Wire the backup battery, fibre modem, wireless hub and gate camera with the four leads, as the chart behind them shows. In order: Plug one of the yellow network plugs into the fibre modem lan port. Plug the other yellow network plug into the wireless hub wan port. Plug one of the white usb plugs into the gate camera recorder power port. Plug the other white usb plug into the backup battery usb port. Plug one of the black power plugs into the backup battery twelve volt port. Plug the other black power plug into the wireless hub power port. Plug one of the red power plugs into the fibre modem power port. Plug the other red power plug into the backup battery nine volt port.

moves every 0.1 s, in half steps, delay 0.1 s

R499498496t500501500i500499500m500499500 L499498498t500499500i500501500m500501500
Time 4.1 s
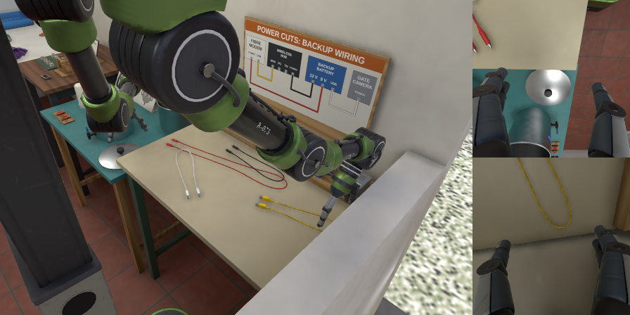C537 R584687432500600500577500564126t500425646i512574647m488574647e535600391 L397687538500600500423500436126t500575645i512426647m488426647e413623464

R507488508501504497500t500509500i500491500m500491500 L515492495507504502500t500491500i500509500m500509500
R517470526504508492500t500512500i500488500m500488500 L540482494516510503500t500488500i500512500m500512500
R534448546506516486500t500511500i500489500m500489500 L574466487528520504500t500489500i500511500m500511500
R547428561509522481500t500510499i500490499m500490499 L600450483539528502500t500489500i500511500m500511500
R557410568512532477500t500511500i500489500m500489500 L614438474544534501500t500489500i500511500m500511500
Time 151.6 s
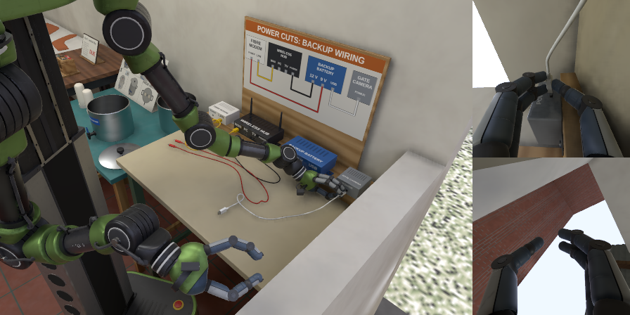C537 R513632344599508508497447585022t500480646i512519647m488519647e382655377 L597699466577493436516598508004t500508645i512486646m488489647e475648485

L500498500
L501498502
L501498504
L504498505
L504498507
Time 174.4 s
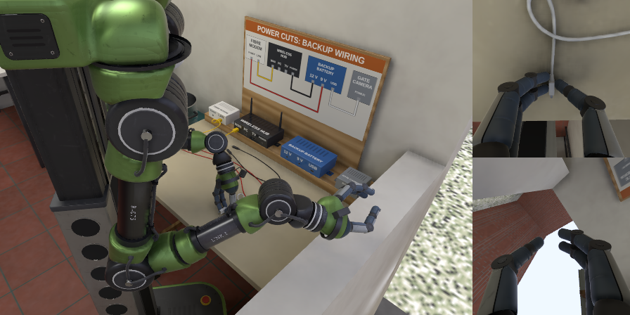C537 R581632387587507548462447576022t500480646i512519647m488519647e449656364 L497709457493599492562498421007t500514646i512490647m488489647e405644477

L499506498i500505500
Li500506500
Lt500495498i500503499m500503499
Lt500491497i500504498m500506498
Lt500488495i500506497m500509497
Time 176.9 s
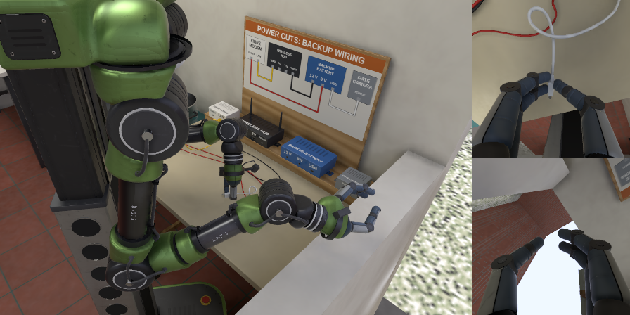C537 R581632387587508548462447576022t500480646i512519647m488519647e449656364 L504691458498597525505525403003t500511644i512491646m488490647e425653485

L544478507540566487500
L547482510539566483500
L550484511540566479500
L550486513538566475500
L551488515538566473500
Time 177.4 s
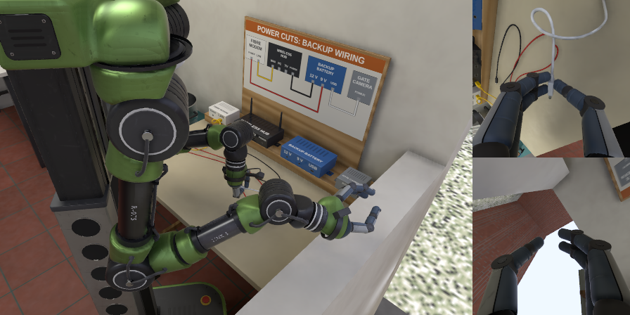C537 R581632387587508548462447576022t500480646i512519647m488519647e449656364 L514687460526585546467552421003t500511644i512491646m488490647e433655488

L554490518535566470500
L555492520533566466500
L558494524530566463500t500487494m500511495
L558496526528564462500t500486494i500512495m500513495
L561498527525564461500t500484493i500514494m500514494
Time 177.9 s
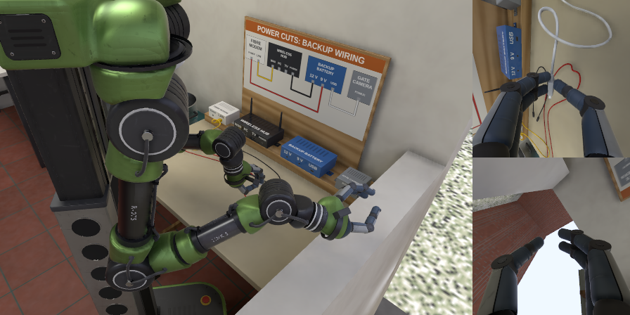C537 R581632387587508548462447576022t500480646i512519647m488519647e449656364 L527685464564564543453576456003t500511644i512491646m488490647e426652493

L559500527521562462500t500483492
L555500527518558463500m500515493
L548502527512554467500
L543502524509548470500
L539502523508542472500
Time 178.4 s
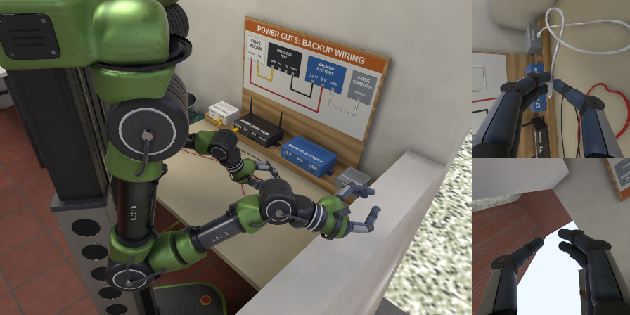C537 R581632387587508548462447576022t500480646i512519647m488519647e449656364 L539685469590540517462591486003t500510644i512491646m488490647e413648488

L536500522505536475500
L533502523503534478500
L532502521502532479500t500489495i500510496m500511496
L529502520502530480500m500510496
L529502520502530480500
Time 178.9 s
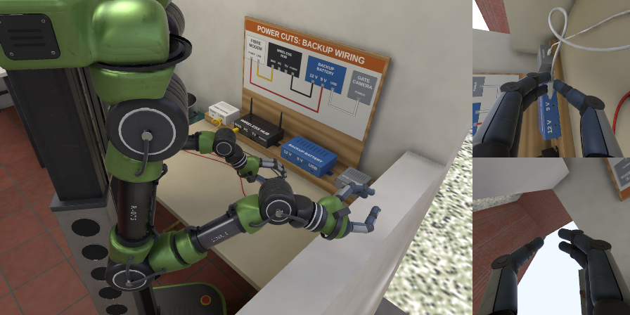C537 R581632387587508548462447576022t500480646i512519647m488519647e449656364 L547685473597525493475597497003t500510644i512491646m488490647e412648473

L529502520502530480500
L530504522500532481500
L533504523500532481500
L535506525500536481500
L538506528500540479500
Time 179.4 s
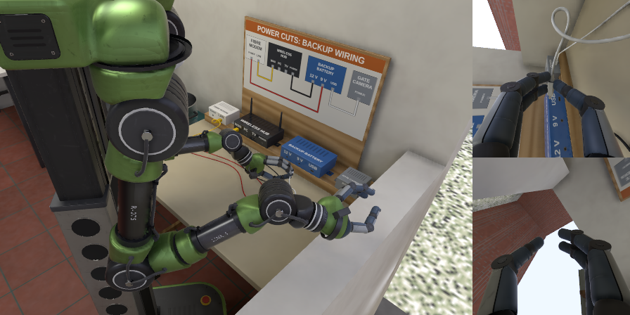C537 R581632387587508548462447576022t500480646i512519647m488519647e449656364 L553686476595512472487599501003t500510644i512491646m488490647e423652464

L542508533497546478500
L545506536497550478500t500488495m500511495
L540506533498546480500
L532504528497538484500t500489495
L518502517499526490500
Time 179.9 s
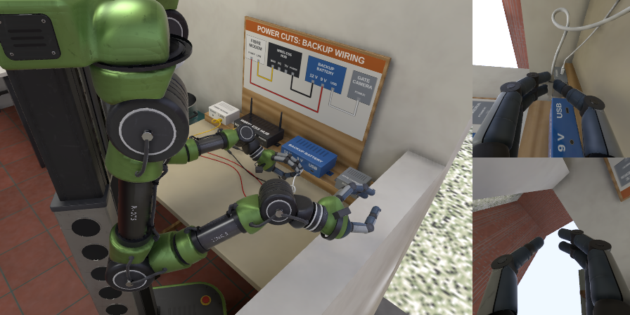C537 R581632387587508548462447576022t500480646i512519647m488519647e449656364 L562687482583499444502600501003t500510644i512491646m488490647e444657469

L509498510
hold
hold
L497500499500500500500
hold
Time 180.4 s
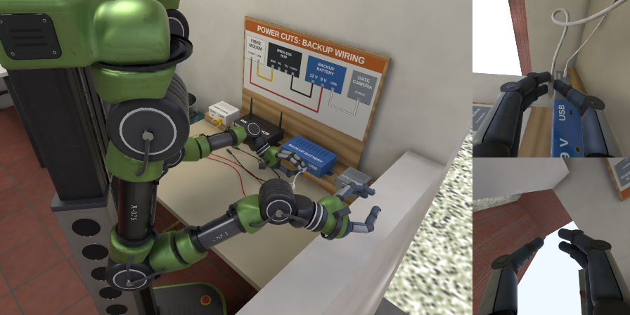C537 R581632387587508548462447576022t500480646i512519647m488519647e449656364 L564687484578496437506600500003t500511644i512491646m488490647e449658472

hold
hold
hold
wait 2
L503520503497500499500
L507542508497502497500
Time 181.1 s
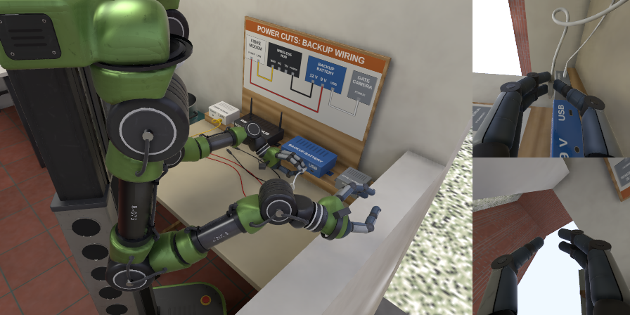C537 R581632387587508548462447576022t500480646i512519647m488519647e449656364 L564689484578495437506600500003t500511644i512491646m488490647e449658472

L510552512494502495500
L511546515494502495500
L511536513494502495500
L512526513
L510516512497502497500
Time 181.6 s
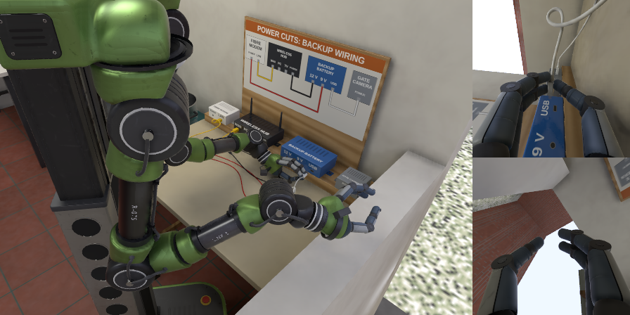C537 R581632387587508548462447576022t500480646i512519647m488519647e449656364 L567698487576490436509599496003t500511644i512491646m488490647e455658476

L510510512
L507504510
L507502508
L504500505
hold
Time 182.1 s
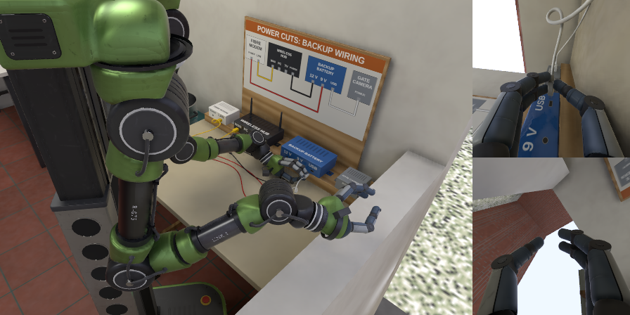C537 R581632387587508548462447576022t500480646i512519647m488519647e449656364 L568699488576490436510599495003t500511644i512491646m488490647e458658478

hold
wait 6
L503500503497502497500
L507500508
L510500512497502497500
L510502512t500487494i500512495m500512495
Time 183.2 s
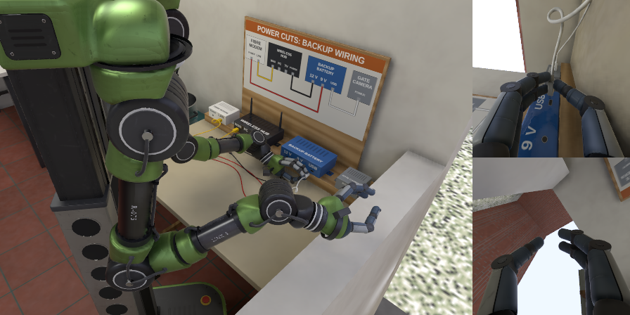C537 R581632387587508548462447576022t500480646i512519647m488519647e449656364 L569699489576489436510599494003t500511644i512491646m488490647e459658479

L509502510t500485493i500513494m500513494
L507502508t500483492i500514493m500515493
L507500508
L507500508
L506500506
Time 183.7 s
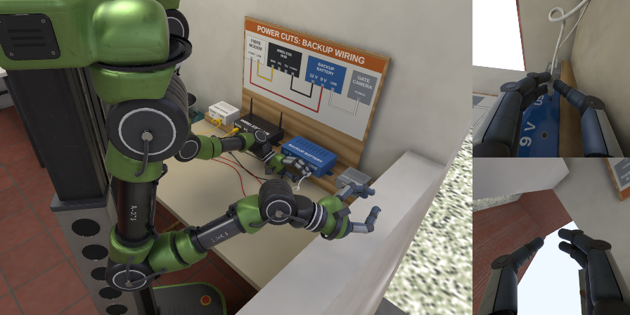C537 R581632387587508548462447576022t500480646i512519647m488519647e449656364 L571699491576489436510599494003t500510644i512491646m488490647e461658481

L506500506
hold
L501500504
L501500504
hold
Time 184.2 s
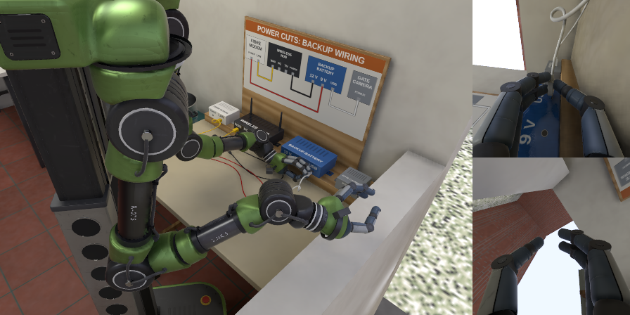C537 R581632387587507548462447576022t500480646i512519647m488519647e449656364 L572699492576489436510599494003t500510644i512491646m488490647e462658481

hold
L504502505
hold
L505504509499500496500
L507504510
hold
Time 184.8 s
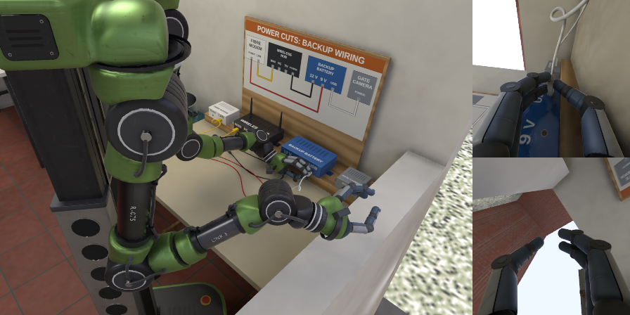C537 R581632387587507548462447576022t500480646i512519647m488519647e449656364 L572699492576489436509599494002t500510644i512491646m488490647e463658481

L507504510
hold
hold
hold
L504502507
L502500506
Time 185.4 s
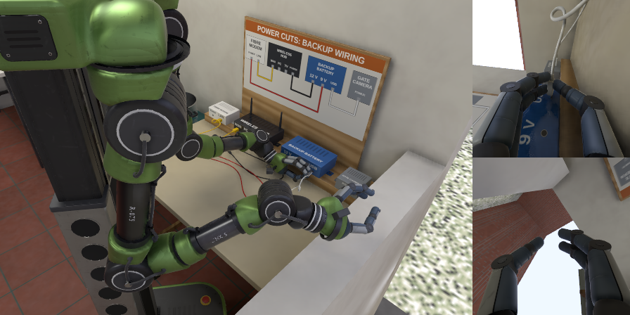C537 R581632386587507548462447576022t500480646i512519647m488519647e449656364 L572699492576490436509599495002t500510644i512491646m488490647e463658481

L501498504496502495500
L501496502
L501496502496502493500
L501496502496502493500
hold
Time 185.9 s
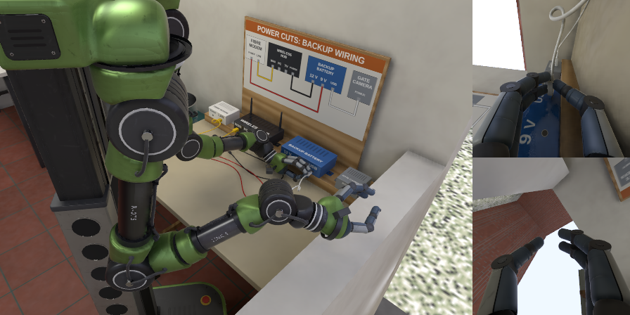C537 R581632387587508548462447576022t500480646i512519647m488519647e449656364 L572698492576488436510599494002t500510644i512491646m488490647e462658481

L503498503
L503498503
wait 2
L500500500
L499502498496500495500
L499504496
L500504494
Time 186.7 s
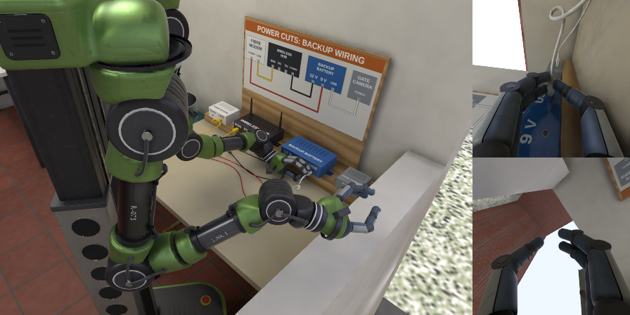C537 R581632387587508548462447576022t500480646i512519647m488519647e449656364 L572698492575487435511599493002t500510644i512491646m488490647e462658481

hold
L501504496
L501504497
L503504497
L504504499
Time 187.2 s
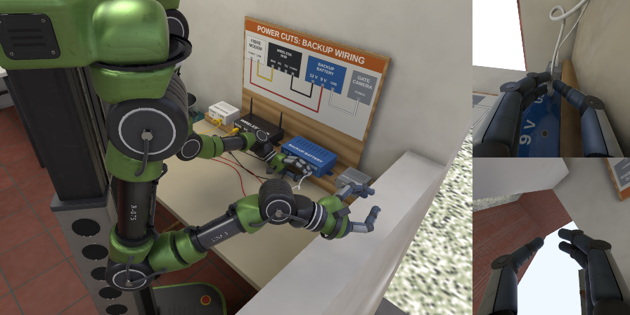C537 R581632387587507548462447576022t500480646i512519647m488519647e449656364 L572699492575488435511599494002t500510644i512491646m488490647e462658481

L504502501
L505502503
L508502504
hold
hold
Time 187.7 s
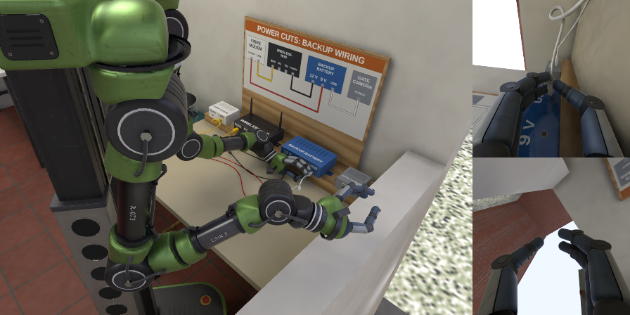C537 R581632387587507548462447576022t500480646i512519647m488519647e449656364 L572699492576488436510599494002t500510644i512491646m488490647e463658482

hold
Lt500481490i500517492m500517492
L505502503493502492500t500476486i500521489m500521489
L506502506t500475485i500522489m500522489
L509502510493500490500
L512502511
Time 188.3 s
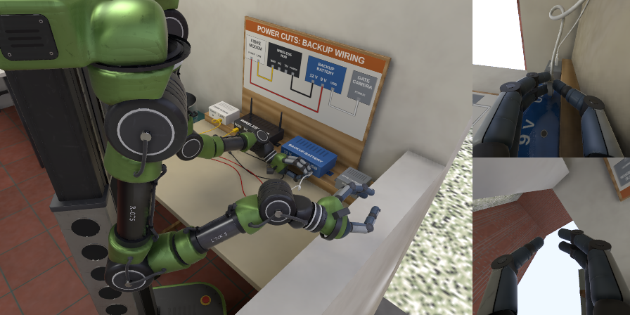C537 R581632387587507548462447576022t500480646i512519647m488519647e449656364 L572699492576488436510599493002t500509644i512491646m488490647e463657482

L515502514
L518504517
L519502519
L522502522494498489500
L524502524
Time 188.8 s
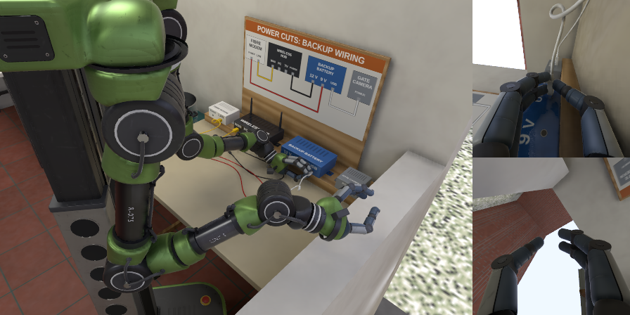C537 R580632386587507548462447576022t500480646i512519647m488519647e448656364 L573699492576488436510599493002t500509644i512491646m488490646e464657482

hold
L522502524
hold
hold
hold
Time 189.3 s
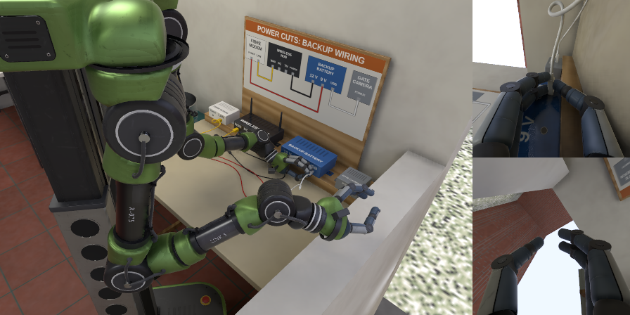C537 R581632386587507548462447576022t500480646i512519647m488519647e449656364 L574699493577488438511599494002t500510644i512491646m488491646e464657483

L510502512495504491500t500476486i500521489m500521489
L506502506t500478487i500520490m500519490
L501502502496506495500t500479489i500519491m500518491
L498500501499506496500t500480489i500518491
L498500501501506497500t500486493i500512494m500512494
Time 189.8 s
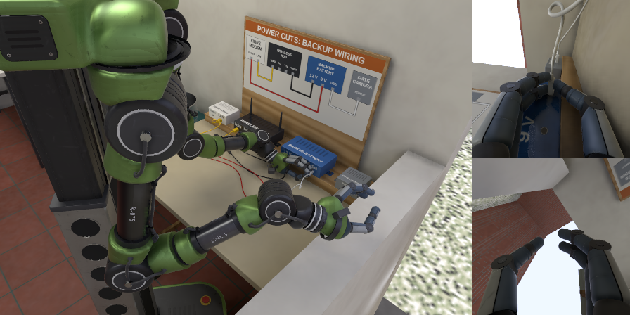C537 R581632387587507548462447576022t500480646i512519647m488519647e449656364 L574699493576488437510599494002t500510644i512491646m488491646e464657483

L498498501502504499500t500498498i500501498m500501498
L496500495502498499500t500507501i500493500m500494500
L493500492502494499500t500508502i500492501m500493501
L493500492499494498500t500508502i500492501m500493501
Lt500508502i500496501m500496501
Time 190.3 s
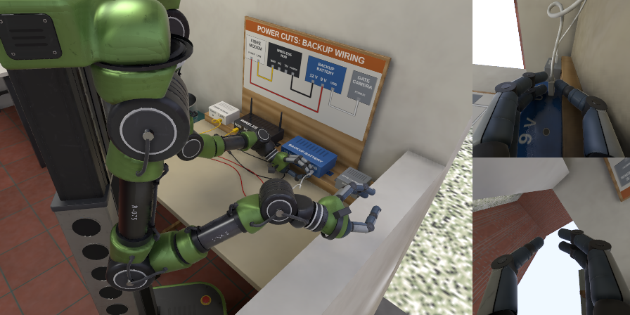C537 R582632387587508548462447576022t500480646i512519647m488519647e449656364 L574698493577490437509599496014t500515645i512484646m488484647e462658481

Li500499500m500499500
Lt500506501i500501500
hold
Lt500495500i500505500m500506500
hold
Lt500494500i500505500m500506500
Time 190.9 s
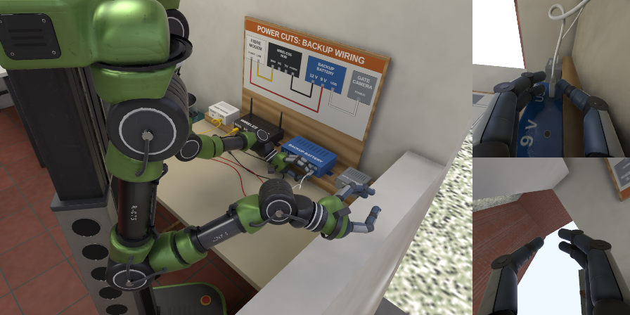C537 R581632387587508548462447576022t500480646i512519647m488519647e449656364 L573698492578490438510599496011t500514646i512486647m488487647e462658481

Lt500494500i500505500m500506500
Lt500499500i500505500m500506500
Li500505500m500501499
Lt500496499i500501500m500503499
Lt500487495i500505497m500508496
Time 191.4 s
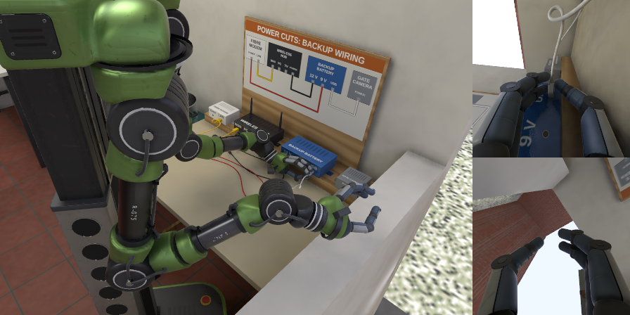C537 R581632387587508548462447576022t500480646i512519647m488519647e449656364 L573699492577490438510599496006t500513647i512490647m488490647e462658481

Lt500480491i500512494m500514494
Lt500476487i500516492m500518491
hold
Lt500478488
hold
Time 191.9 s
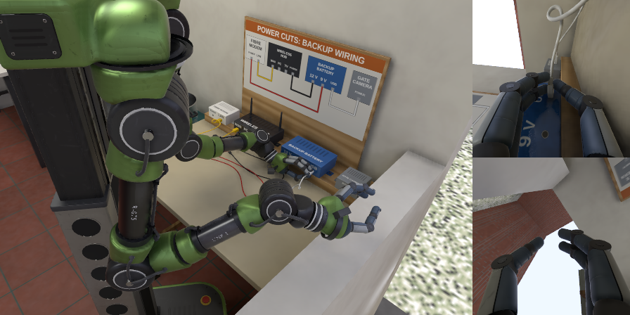C537 R581632387587508548462447576022t500480646i512519647m488519647e448656364 L573699492577490437509599496002t500510645i512490646m488491647e462658481

hold
Lt500473484i500520490m500522489
Lt500472483i500521489m500524488
L498500501i500522489
L501500504499496498500
L504500507
L507500510
L508500512
L511500515497496497500
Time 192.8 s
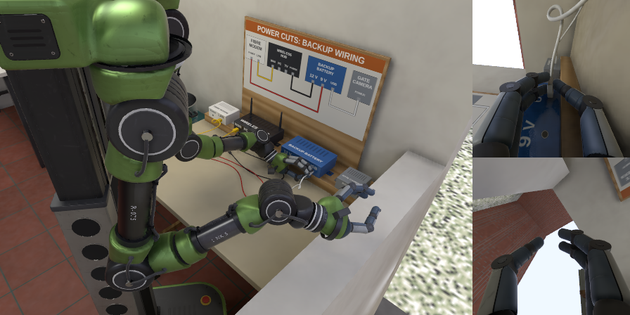C537 R581632387587507548462447576022t500480646i512519647m488519647e449656364 L573699492578491438509600497002t500509645i512490646m488491647e462658481

L514498517
L514498519499494496500
L514498519
hold
L514498519
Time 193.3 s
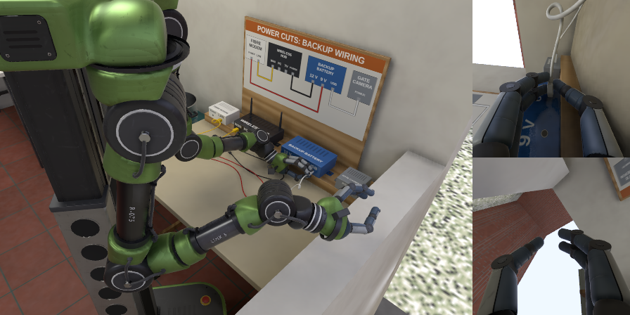C537 R581632386587507548462447576022t500480646i512519647m488519647e448656364 L574699492579491439509600497002t500509645i512490646m488490647e462658481

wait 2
L508498512497498497500
L502498506497500499500
L499498503497502499500
L497498499
L495498497
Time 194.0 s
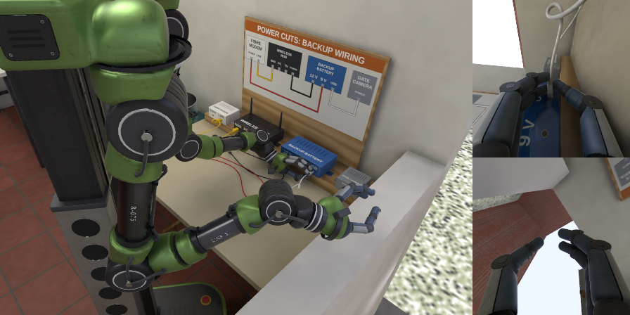C537 R581632387587508548462447576022t500480646i512519647m488519647e449656364 L573699492578491438509600496002t500509645i512491646m488490647e462658481

L495498497
hold
L496498499497500497500
L498498501
hold
L499498503
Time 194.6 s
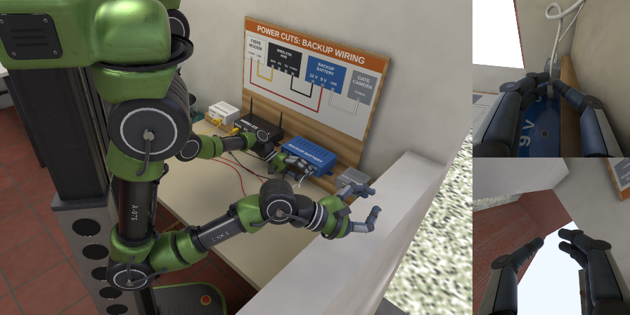C537 R582632387587508548462447576022t500480646i512519647m488519647e449656364 L573699492578490438509600496002t500509645i512490646m488490647e462658481

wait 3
L498498501i500521489
L498496501t500480489i500515493m500517492
Lt500496497i500503498m500503497
Lt500507500i500494500m500494499
L493496504t500508501i500492501m500492500
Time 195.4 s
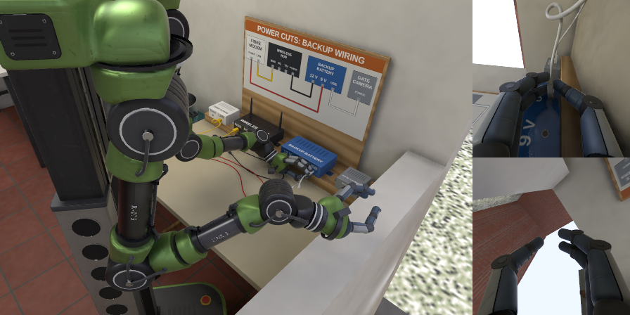C537 R581632387587508548462447576022t500480646i512519647m488519647e448656364 L573699492578490438509599496004t500511645i512490646m488490646e462658481

L487496511t500508501i500492501m500492501
L478496515t500507501i500496501m500495501
L472494517i500499500m500499500
L465484515500500500500t500504500
L461472508
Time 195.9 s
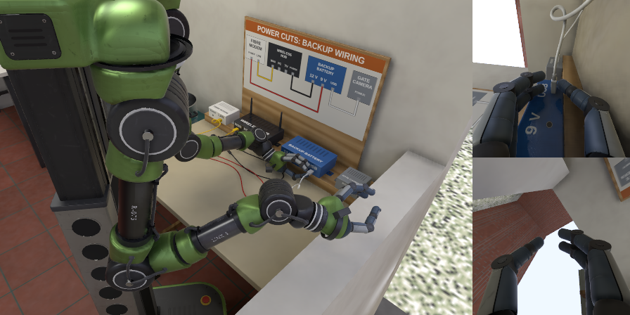C537 R581632387587508548462447576022t500480646i512519647m488519647e449656364 L570697495578489438510599495020t500520646i512483647m488483647e460658480

L459454496t500499500
L458436486t500497500
L462414479
L466398477
L472394479
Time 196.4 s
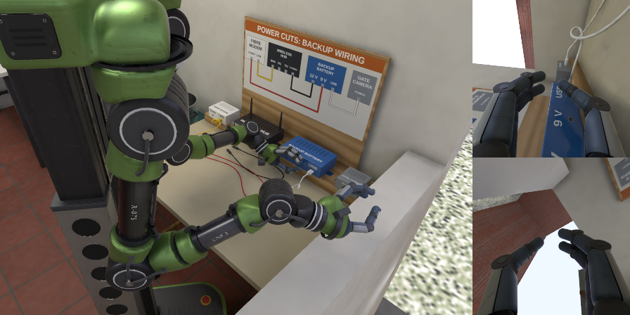C537 R581632387587508548462447576022t500480646i512519647m488519647e449656364 L562684493578490438510599496019t500519646i512483647m488483647e452658473

L480402483
L486432490
hold
hold
L497496499
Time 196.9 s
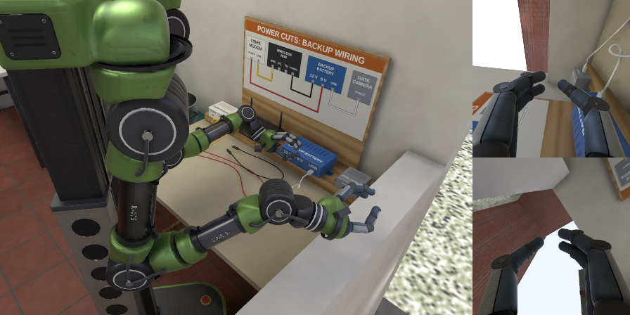C537 R581632387587508548462447576022t500480646i512519647m488519647e449656364 L559671491578490438510599496018t500518646i512483647m488483647e448658470

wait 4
L497498499
hold
hold
R497496499 L497494499
R497486499e500488500 L497486499e500488500
R497470499e500472500 L497470499e500472500
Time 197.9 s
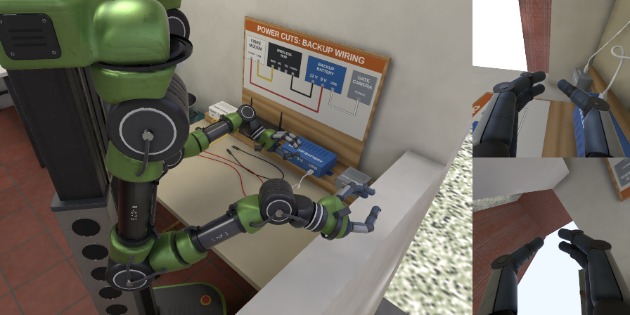C537 R581632387587508548462447576022t500480646i512519647m488519647e449655364 L559670491578489438510599495019t500518646i512483647m488483647e448657470

R497454499e502456499 L497454499e500456500
R497440499e504450501 L497440499e500448500
R498436501e504448501 L498436501e500446500
R498436501e504446501 L498436501e500446500
R498440501e502446499 L498440501e500446500
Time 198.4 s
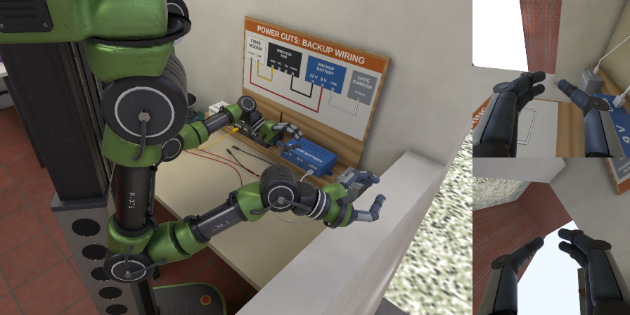C537 R581621387587508548462447576022t500480646i512519647m488519647e449646364 L559659491578489438510599495019t500518646i512483647m488483647e448648470

R497442499e500446500 L497442499e500446500
R497444499e500446500 L497444499e500446500
R497446499e500446500 L497446499e500446500
R497448499e498446501 L497448499e500446500
R497448499e498446501 L497448499e500446500
